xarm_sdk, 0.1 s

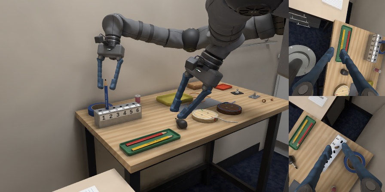R 691 -271 157, 12 41 -90, 97 -26 1, 33. L 440 -41 144, 44 -7 -89, 52 -79 32, 19. Camera 553 630 428, -1 -94 -33, -100 1 0
right.set_servo_cartesian([690.6, -271.4, 157.2, 179.5, -25.2, 75.4])
right.set_gripper_position(224)
left.set_servo_cartesian([440.3, -40.8, 144.4, 160.4, -18.5, 40.1])
left.set_gripper_position(128)

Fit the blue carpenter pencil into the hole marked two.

right.set_servo_cartesian([677.1, -291.7, 204.2, 179.6, -25.2, 75.4])
left.set_servo_cartesian([440.2, -40.8, 144.4, 160.4, -18.5, 40.1])
